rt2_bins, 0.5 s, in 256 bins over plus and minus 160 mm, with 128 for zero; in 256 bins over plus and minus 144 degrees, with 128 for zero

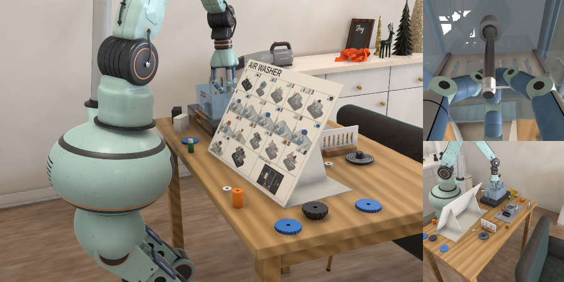R 321 231 124, 1 -9 -100, 85 -52 5, 1, tips 0 -8 146, 6 2 146, -10 5 147. Base. Camera -190 -1205 496, 28 90 -34, 95 -31 -4

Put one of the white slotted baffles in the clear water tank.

0 128 128 128 128 128 128 204 128 111 131 145 138 131 113 137 131 128 128 128
